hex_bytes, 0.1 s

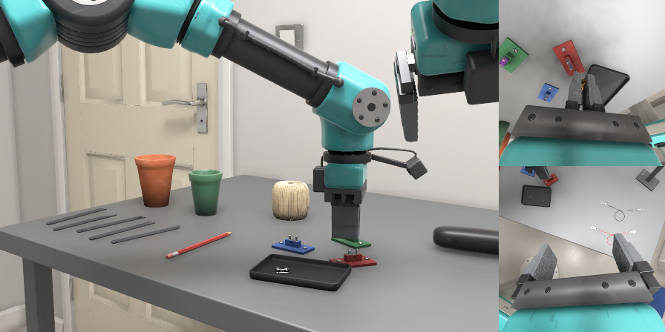R 191 32 497, 22 72 66, 97 -13 -18, 94. L 145 233 842, 1 100 -1, -26 0 -96, 7. Camera 294, 0 16 99, 100 0 0

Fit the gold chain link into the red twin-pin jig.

80080080080080080000081C7CF80E80480372DFFB
